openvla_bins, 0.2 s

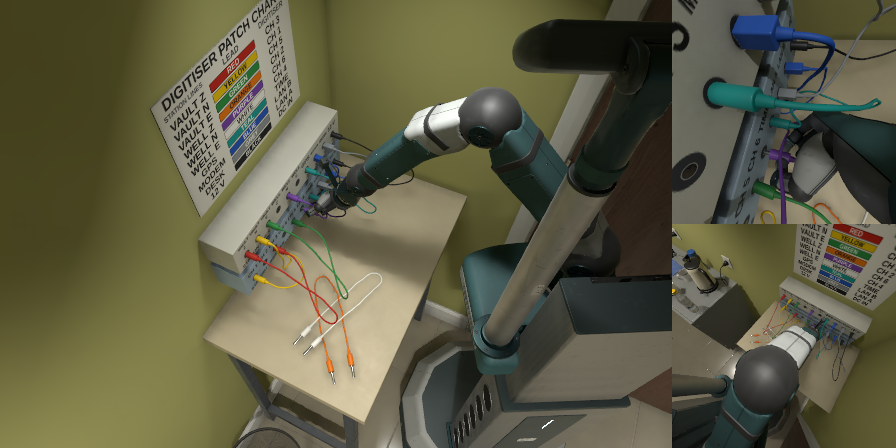R -69 -25 1276, -79 48 38, 37 -12 92, 2, tips 15 33 107, 19 55 109, 6 44 63. Base. Camera 2004, -4 -57 -82

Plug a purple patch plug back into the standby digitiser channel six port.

128 128 128 128 128 128 0 128 128 128 128 128 128 128 128 128 128 128 128
